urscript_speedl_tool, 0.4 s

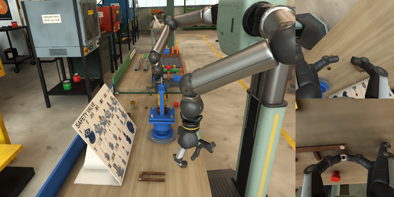R 80 644 1374, 14 99 -1, 9 0 100, 12, tips 0 -18 129, 23 93 138, 0 12 130, -23 92 138. L 132 559 669, 0 100 1, -77 1 -64, 27, tips 0 24 129, 23 -103 129, 0 -21 131, -23 -102 130. Base. Camera 1434, -2 40 91, 100 4 0

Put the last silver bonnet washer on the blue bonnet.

speedl(in_tool([0.018, -0.025, -0.059, -0.01, 0.00, -0.03]), a=5) # right
rq_move(255) # right
set_thumb([0.000, 0.000, 0.000]) # right
set_index([0.000, -0.003, 0.001]) # right
set_middle([0.000, 0.000, 0.000]) # right
set_ring([0.000, -0.012, 0.005]) # right
speedl(in_tool([0.000, 0.000, 0.000, 0.00, 0.00, 0.00]), a=5) # left
rq_move(199) # left
set_thumb([0.000, 0.000, 0.000]) # left
set_index([0.000, 0.000, 0.000]) # left
set_middle([0.000, 0.000, 0.000]) # left
set_ring([0.000, 0.000, 0.000]) # left
set_base([0.000, 0.000, 0.000])
